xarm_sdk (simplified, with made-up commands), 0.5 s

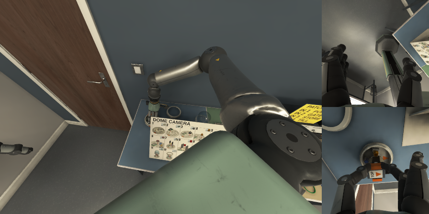R 539 -239 94, 3 3 -100, -74 67 0, 19, tips 0 -18 144, 23 88 141, 0 19 145, -23 80 144. L 380 301 467, 0 0 -100, 0 -100 0, 126, tips 0 76 145, 23 -74 147, 0 -74 147, -23 -74 147. Base. Camera 118 -39 759, 53 -32 -78, -52 -86 0
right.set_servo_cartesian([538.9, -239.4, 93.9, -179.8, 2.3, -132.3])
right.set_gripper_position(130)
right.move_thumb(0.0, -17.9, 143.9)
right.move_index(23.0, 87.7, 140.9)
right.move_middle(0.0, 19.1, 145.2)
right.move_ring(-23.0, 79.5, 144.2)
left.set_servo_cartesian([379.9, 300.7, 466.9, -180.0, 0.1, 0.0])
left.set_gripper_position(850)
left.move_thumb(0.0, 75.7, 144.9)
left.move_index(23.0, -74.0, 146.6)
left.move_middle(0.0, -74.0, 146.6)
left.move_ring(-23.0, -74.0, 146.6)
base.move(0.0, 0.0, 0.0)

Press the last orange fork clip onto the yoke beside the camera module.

right.set_servo_cartesian([539.0, -238.8, 89.8, -179.9, 2.2, -132.3])
right.set_gripper_position(38)
right.move_thumb(0.0, -18.8, 143.8)
right.move_index(23.0, 86.4, 141.9)
right.move_middle(0.0, 18.1, 145.1)
right.move_ring(-23.0, 77.9, 144.7)
left.set_servo_cartesian([381.0, 300.6, 466.6, -180.0, 0.1, 0.0])
base.move(0.0, 0.1, 0.0)
